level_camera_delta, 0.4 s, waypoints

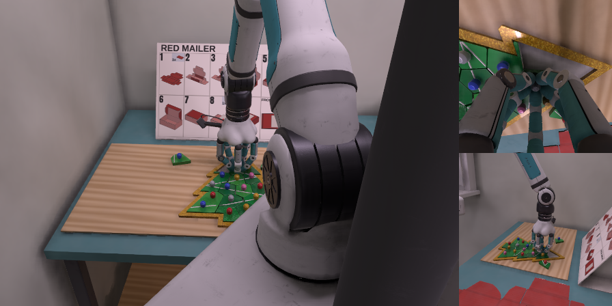R 21 598 854, 0 100 0, 94 0 34, 12, tips 0 -14 147, 14 -5 147, 8 11 147, -8 11 147, -13 -4 147. Base. Camera 1412, 0 55 84, 100 0 0

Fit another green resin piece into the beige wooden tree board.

R500491500500500500510t500496500i505498500m503504500r497504500l495498500 B500500500
